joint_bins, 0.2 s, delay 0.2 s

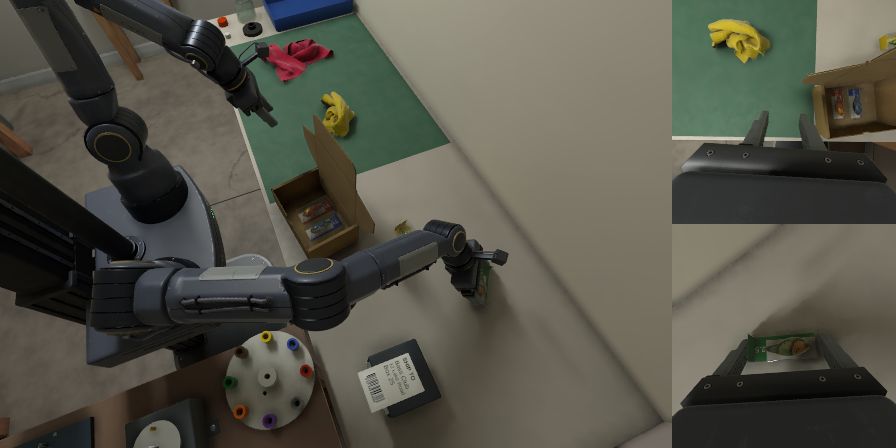R joints 19 73 26 47 92 -47 71, 757 -364 21, 48 -37 -79, -61 -79 0, 96. L joints -2 4 14 124 140 -40 37, 409 179 221, 39 -2 -92, -6 -100 0, 43. Torso joints 516. Base. Camera 362 -491 820, 13 46 -88, 93 -36 -4

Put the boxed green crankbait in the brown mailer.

129 125 129 132 129 128 126 219 128 128 128 128 128 128 128 101 128 128 128 128
